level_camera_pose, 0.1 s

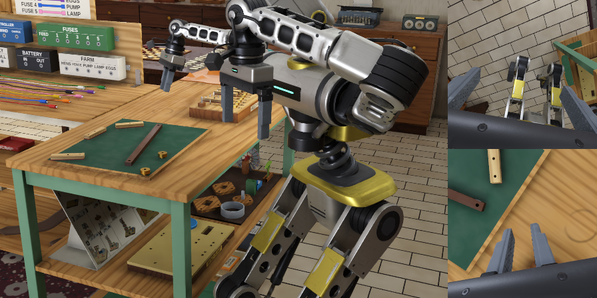R -203 487 1912, -26 96 -13, -45 0 89, 24. L 42 331 1023, 0 100 0, -54 0 84, 110. Base. Camera 1371, 0 35 94, 100 -1 0
R449622728474596487455500589024 L510583506500600500446500584110 B500500500

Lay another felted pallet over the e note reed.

R441622715483597481426500567024
